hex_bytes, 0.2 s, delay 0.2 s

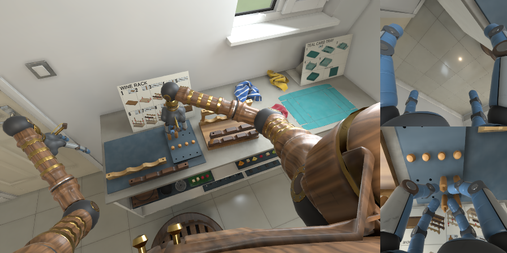R -83 812 534, 0 100 0, -87 0 50, 31, tips 0 -25 179, 25 0 179, 0 25 179, -25 0 179. L -639 818 356, 0 100 0, 95 0 30, 195, tips 0 110 179, 110 0 179, 0 -110 179, -110 0 179. Base. Head -18 56. Camera 942, 0 83 55, 100 0 0

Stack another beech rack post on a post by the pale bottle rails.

7FF80290180980D800D7D800800800800800800800800800800800800800800800800800800000800800800800800800800800800800800800800800800800800
